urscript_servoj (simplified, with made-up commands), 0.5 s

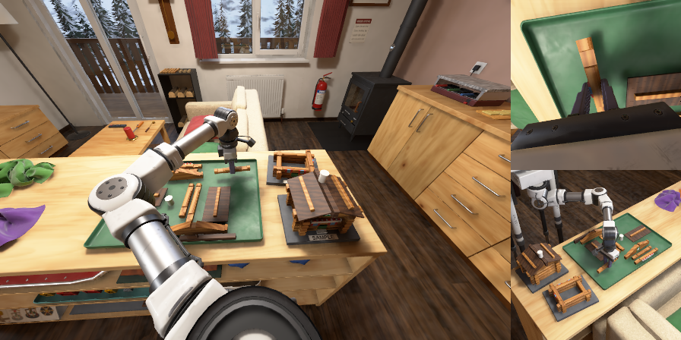R joints -54 95 85 89 85 95 47, 793 87 52, 0 -1 -100, -99 -14 0, 21. Torso joints 529. Base. Camera 253 -1 528, 74 -1 -67, -2 -100 0
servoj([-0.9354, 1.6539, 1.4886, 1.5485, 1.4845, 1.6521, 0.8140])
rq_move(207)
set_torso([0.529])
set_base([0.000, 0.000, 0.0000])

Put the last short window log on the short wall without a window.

servoj([-0.7381, 1.7338, 1.4837, 1.4724, 1.4161, 1.6743, 0.0556])
rq_move(226)
set_base([0.000, 0.000, -0.0001])
